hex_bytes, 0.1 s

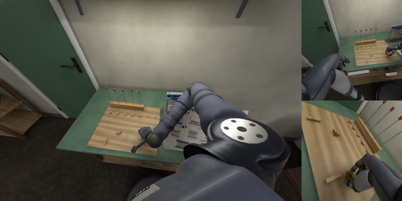R -48 667 272, 0 100 1, -51 -1 86, 6, tips 16 32 124, 16 61 126, 6 44 74, -10 40 66, -22 39 60. L -480 358 13, 49 87 4, 9 0 -100, 72, tips 15 12 123, 16 -105 124, 6 -43 74, -10 -40 66, -22 -39 60. Base. Head -35 47. Camera 690, 0 73 68, 100 0 0

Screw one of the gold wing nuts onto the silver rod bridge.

800800800800800800F44800800800800800800800800800800800800800800800800800800800800800413800800800800800800800800800800800800800800800800800800800800
